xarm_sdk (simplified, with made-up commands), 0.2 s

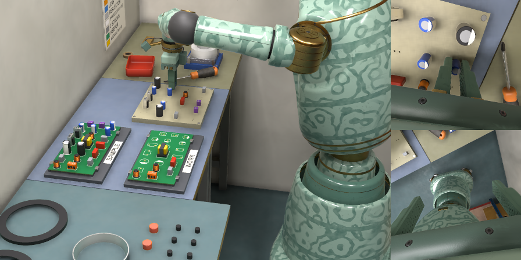R 402 -129 301, 0 0 -100, 0 -100 0, 110. L 572 78 18, 0 0 -100, 20 -98 0, 14. Base. Camera -228 1787 953, 33 -80 -51, -92 -39 1
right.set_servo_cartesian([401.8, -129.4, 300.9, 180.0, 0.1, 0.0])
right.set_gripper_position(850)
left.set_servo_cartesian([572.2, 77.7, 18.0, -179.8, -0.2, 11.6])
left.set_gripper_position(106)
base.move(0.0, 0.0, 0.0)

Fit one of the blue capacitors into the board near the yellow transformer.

right.set_servo_cartesian([401.8, -129.2, 300.9, 180.0, 0.1, 0.0])
left.set_servo_cartesian([572.4, 77.7, 19.6, -179.8, -0.2, 11.6])
left.set_gripper_position(3)
base.move(0.1, -0.1, 0.0)
